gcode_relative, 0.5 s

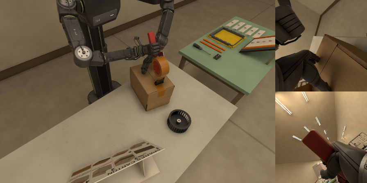R 570 45 418, 58 79 22, 60 -59 54, 0, tips -7 20 100, 16 25 67, 5 25 66, -7 22 66, -16 25 66. L 520 18 201, 40 -16 -90, 34 94 -1, 81, tips 7 6 104, 13 -88 104, 3 -86 105, -10 -87 102, -23 -85 87. Base. Camera 963 -576 893, -42 46 -78, 71 70 4

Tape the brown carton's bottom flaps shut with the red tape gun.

T1 G91 G1 X-15.5 Y1.2 Z-3.9 A-0.7 B-1.7 C0.3 S0.0
T2 G91 G1 X8.1 Y41.7 Z42.6 A0.1 B0.0 C0.5 S80.6
T2 M100 (thumb) -0.1 3.0 -1.2
T2 M100 (index) 0.0 -2.1 -0.8
T2 M100 (middle) -1.0 -2.1 0.0
T2 M100 (ring) -0.1 -2.1 0.0
T2 M100 (little) 0.3 -1.4 -1.0
